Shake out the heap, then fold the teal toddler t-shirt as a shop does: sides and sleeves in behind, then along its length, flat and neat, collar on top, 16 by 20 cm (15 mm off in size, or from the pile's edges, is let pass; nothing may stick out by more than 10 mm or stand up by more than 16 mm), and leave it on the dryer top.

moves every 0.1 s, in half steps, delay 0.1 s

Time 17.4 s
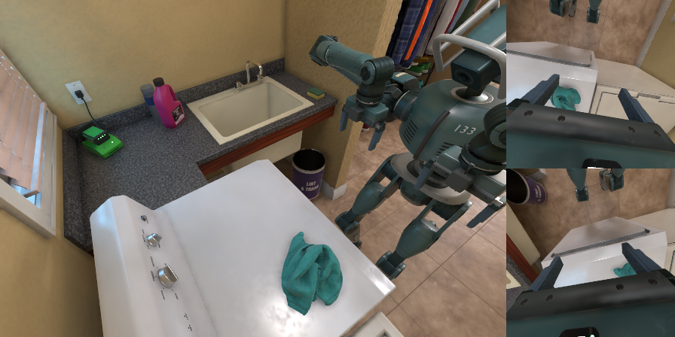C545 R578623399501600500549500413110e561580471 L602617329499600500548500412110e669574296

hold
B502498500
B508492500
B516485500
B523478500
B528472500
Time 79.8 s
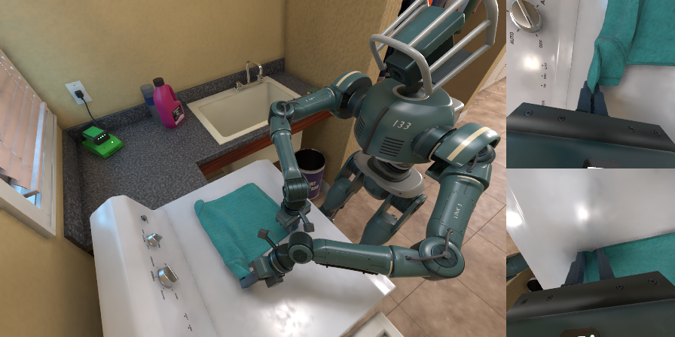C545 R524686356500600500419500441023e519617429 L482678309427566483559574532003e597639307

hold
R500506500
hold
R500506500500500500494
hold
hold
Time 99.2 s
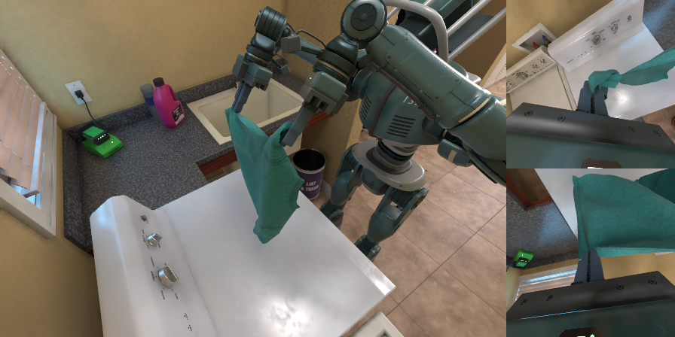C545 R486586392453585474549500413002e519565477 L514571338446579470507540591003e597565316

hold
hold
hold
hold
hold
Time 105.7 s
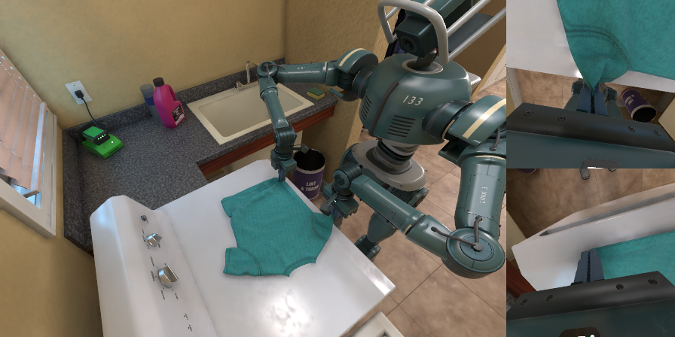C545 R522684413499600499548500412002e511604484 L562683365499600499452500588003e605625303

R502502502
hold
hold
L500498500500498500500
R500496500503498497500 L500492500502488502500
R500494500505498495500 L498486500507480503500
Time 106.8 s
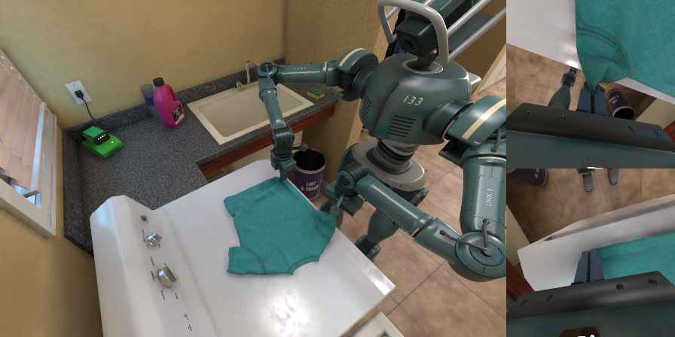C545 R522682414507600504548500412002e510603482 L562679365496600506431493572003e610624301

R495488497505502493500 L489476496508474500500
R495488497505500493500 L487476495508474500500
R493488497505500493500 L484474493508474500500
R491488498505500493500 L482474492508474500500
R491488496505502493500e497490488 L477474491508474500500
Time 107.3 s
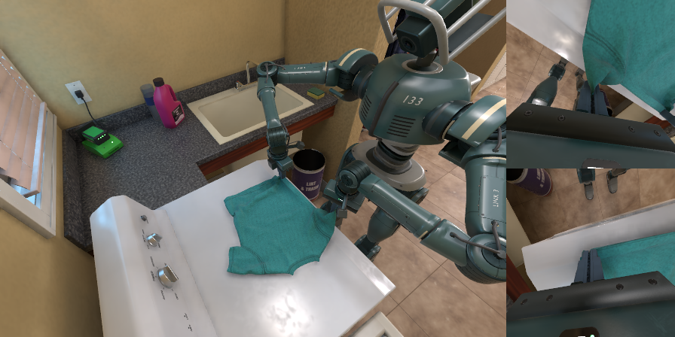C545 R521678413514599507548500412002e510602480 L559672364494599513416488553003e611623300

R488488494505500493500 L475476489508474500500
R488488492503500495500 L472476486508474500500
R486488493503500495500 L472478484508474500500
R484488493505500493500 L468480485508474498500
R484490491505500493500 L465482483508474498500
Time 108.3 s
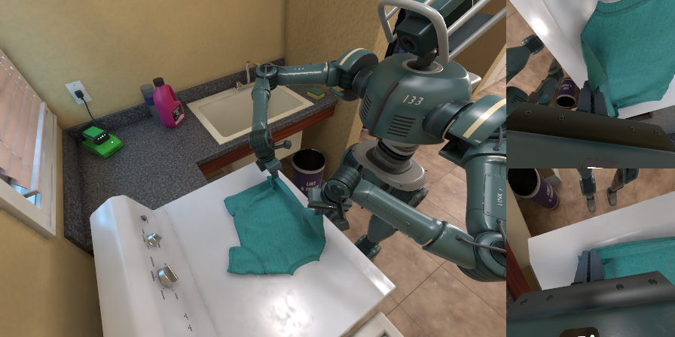C545 R513673409526595514546500411002e509601472 L541661356487596525401485505003e609621300

R481500490505500493500 L459500481510474498500
R479502490505500495500 L459504481510474498500
R481504490505500495500 L459506481509476496500
R482504492503500493500 L459508481509476496500
R482506492503500493500 L461510480509474496500
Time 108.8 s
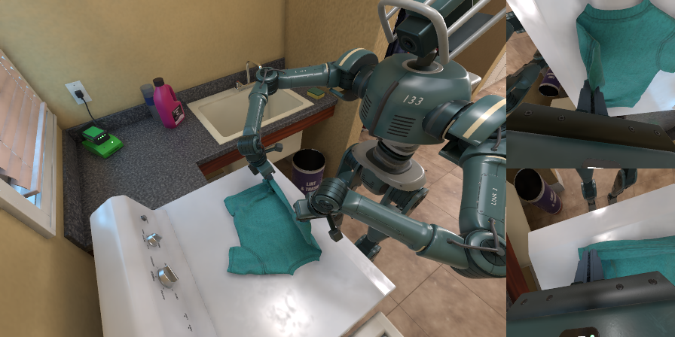C545 R507673406533593518546501411002e509603466 L530662351484594530402490481003e605622303

R482506492505502493500 L463514482509474496500
R484508491505502493500 L465516483511476495500
R486510493505500493500 L466518485511476495500
R487510495505500493500 L468520485511476495500
R488510494505500495500 L472522486511476495500
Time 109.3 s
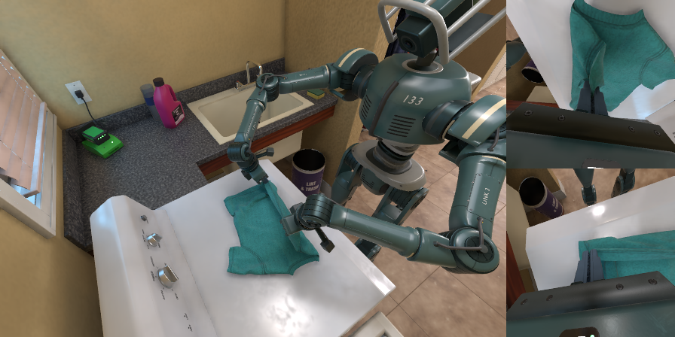C545 R503675404539590520545500411002e510606459 L520666346481591536409498458003e602625306

R488512494503500495500 L476522487511476495500
R491514496503500493500 L479524488511476495500
R491512496505500493500 L480524492511476493500
R493512495505500493500 L482524494511476493500
R493512497505500493500 L486524493513476493500
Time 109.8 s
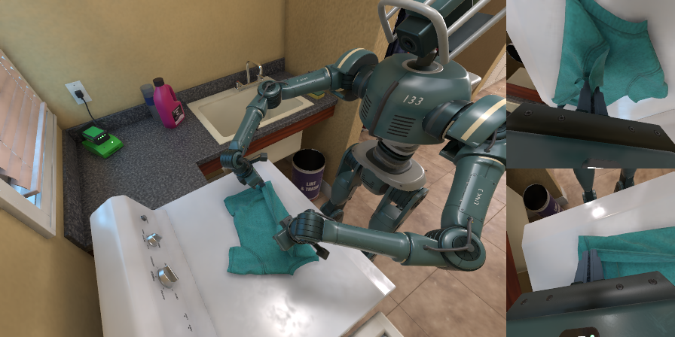C545 R500678402545586523545500411002e511610451 L513673344478588541421508439003e600628308

R496512499505500493500 L490524494513478493500
R498512498505500493500 L491524496513478493500
R498512498503500493500 L493522495512478491500
R496510501503502493500 L495520497512476491500
R498510500505502493500 L496520499512476491500
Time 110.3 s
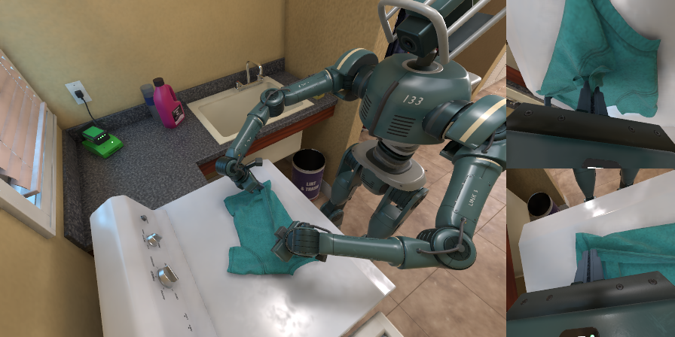C545 R499682402551582525545500411002e514614445 L511679342475585547436522426003e600632310

R500510500505500493500 L498520498512478491500
R500508500503500495500 L498516500513480493500
R500506500503500497500 L500510500507488496500
L500504500502496498500
L500504500
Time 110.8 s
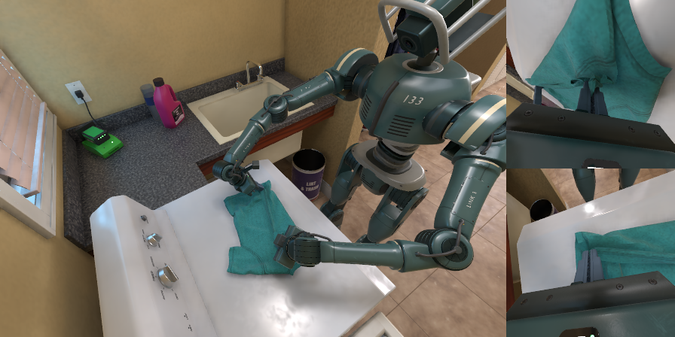C545 R499683402555579527544501410002e516617439 L510682342472581551451533420003e601634311

hold
R500504502 L502502500498502500500
R503500503498500502500 L509496504495512503500
R505498505497500505500 L516490509489522507500
R506494507495500507500 L519484510485526507500
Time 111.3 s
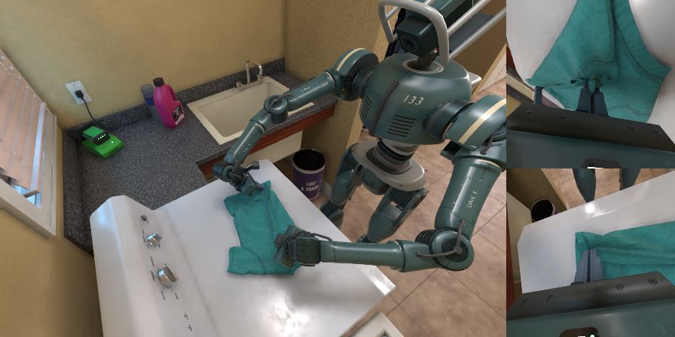C545 R499683402554579527544501410002e515616443 L511682343473582550446530422003e601634310

R505492505495500507500 L519482510486528509500
R505490505497500505500 L517482511488528509500
R505492505497500505500 L517484511487528507500
R505492505497500505500 L516484509487528507500
R507492505497500505500 L516486509488528509500
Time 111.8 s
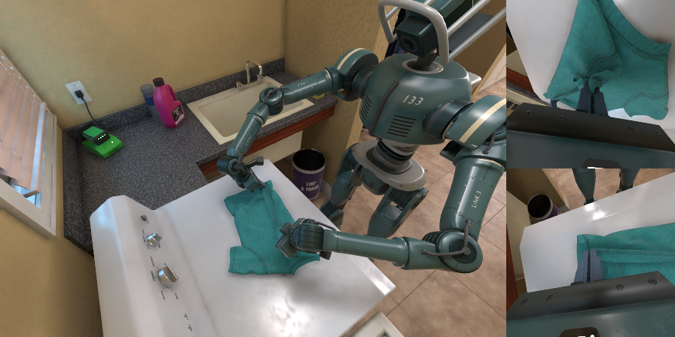C545 R501681403550583524544500410002e512612451 L516677346479587545425516435003e602631308

R507492505497500505500 L516488509488526509500
R505494505497500505500 L514488509488528509500
R505494505497500505500 L514488509486528509500
R503494503 L514490507486528509500
R505494503498500502500 L514492507487528507500
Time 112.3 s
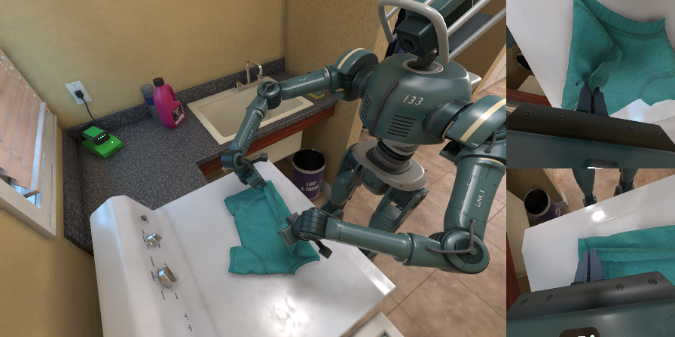C545 R502679405546586522544500410002e510610457 L520674348482590539410501456003e603628306

R505496503497500503500 L512492506487528507500
R505498505497500505500 L510494508488528509500
R505498505 L510496506488528509500
R505498505498500502500 L512496506486528509500
R503498503498500502500 L509498504486528509500
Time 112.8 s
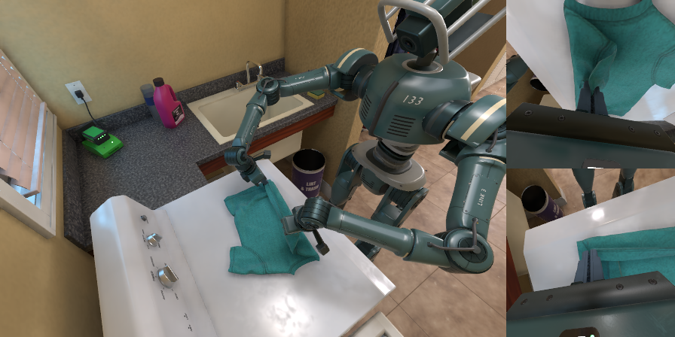C545 R504678406543588520543500410002e510608461 L523672350484593533402490481003e603626306

R505500503498498502500e500490508 L510500506489530507500
R505500503e500490508 L510500506491530504500
R505500505498500502500 L510500506491532504500e493490497
R505500505 L510502506491534504500
R505498503 L510500506491534504500
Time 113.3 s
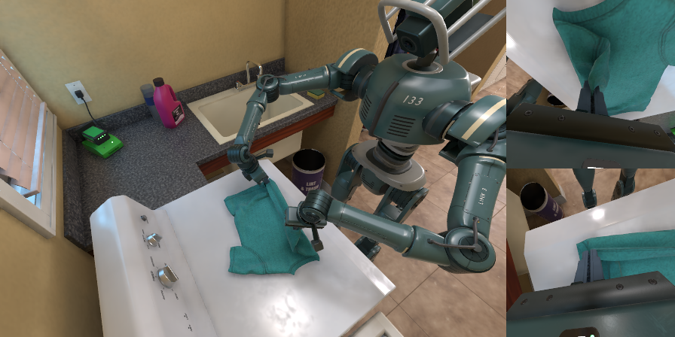C545 R505678407541589519544499410002e509607463 L526672351487595527402483511003e602624305

R507500503 L512500506491534504500
R505500503500500502500 L510500506491534504500
R505500505 L507502505491532504500
R505500505498500502500 L507502505491532504500
L507502503489532505500
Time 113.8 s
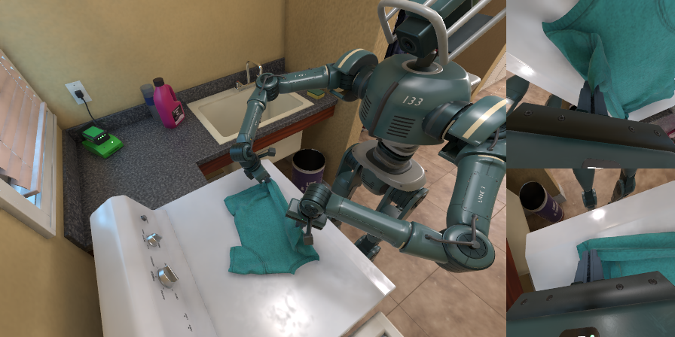C545 R507678408540589519544500410002e509606465 L529673353490597522411482542003e601623306

R502500502 L507500503491532504500
R502500502498500502500 L505500503491530504500
L502502502491530504500
L500502502493528504500
L498504500495526503500
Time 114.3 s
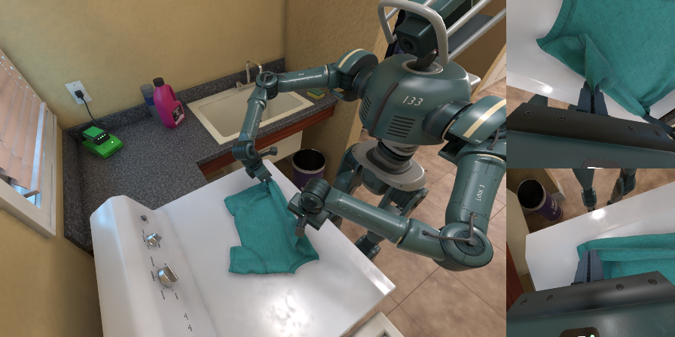C545 R507678408539590518544499410002e509606466 L530673353492598516428483568003e599621306

R498502500502500498500 L496504499497526505500
R496504501503500495500 L493506495499526504500
R496504499503500493500 L490508492498526502500
R493506495505498493500 L486512493498524502500
R491508496504498491500 L482514492499524504500
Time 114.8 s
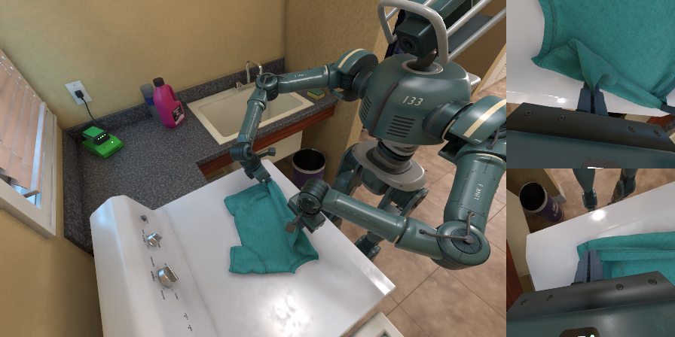C545 R506679408542589520543499410002e510608463 L528675352492599515448483583003e598621307

R488508494506500490500 L479516488497522505500
R488508494506500490500 L476518487497522505500
R488510492506500490500 L475518487498522502500
R486510493506500488500 L474518485498520502500
R484510493506500488500 L472518484499520504500
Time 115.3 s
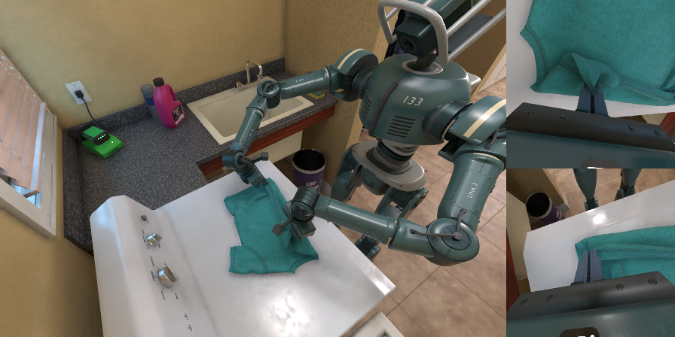C545 R503681406550583524544500410002e511612454 L522679349492599515467483593003e594622310

R486510493506500490500 L474520483499518504500
R490506494503500493500 L484512491498510502500
L493504497
hold
hold
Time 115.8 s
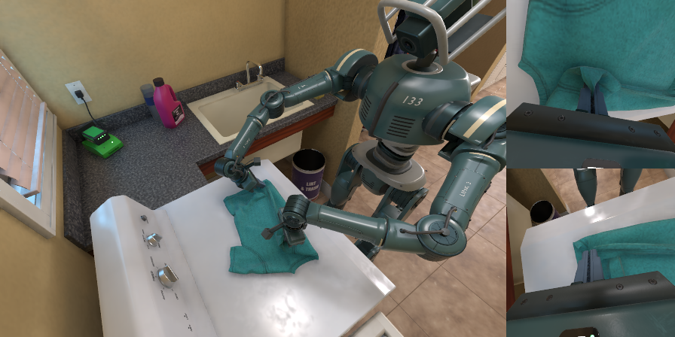C545 R500682405556579526544499410002e513615447 L517682347492599515477484596003e592623312

hold
L509486502495498497500
L518470506490496494500
L521464510490494494500
L523468509490494494500
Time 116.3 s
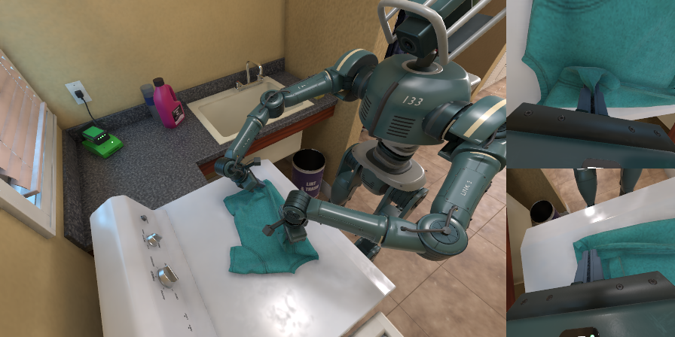C545 R500682405556579526544499410002e513615447 L520678348494599510474488596003e592620311

R500500500 L525472509490494494500
L525474509492496494500
L525480511492496494500
L525484511495496495500
L525488513495496497500
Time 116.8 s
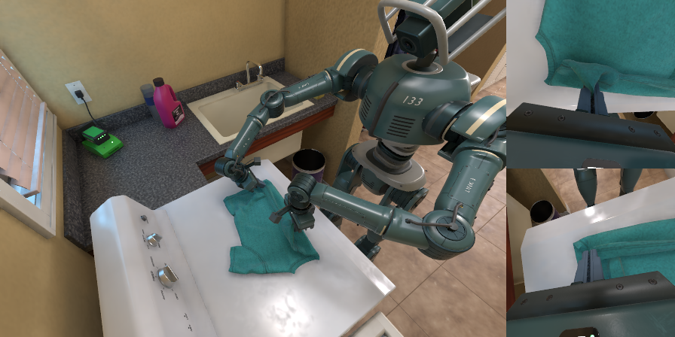C545 R500682405556579526544499410002e513615447 L526671351498600502469497595003e592616310

L527492512495498497500
L532498515497498497500
L535502519500498498500
L539504520500498500500
L544504521500498500500
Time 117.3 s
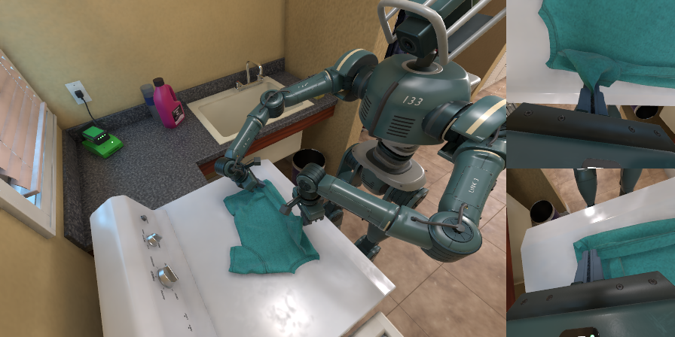C545 R500682405556579526544499410002e513615447 L535670355500600500467500594003e595617308

L542504521
L537504518500498498500
L528506514
L519506510500498500500
L505506503500498502500
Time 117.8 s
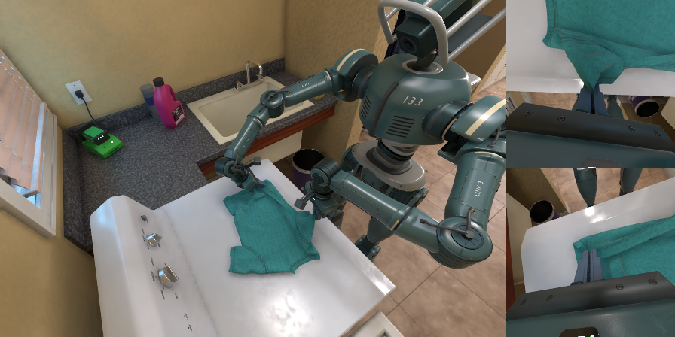C545 R500682405556579526544499410002e513615447 L544671359500600499465501594003e598618306

L495504497499498504500
L486504491497500507500
L479506490496500509500
L475506487496500511500
L472506486494500512500
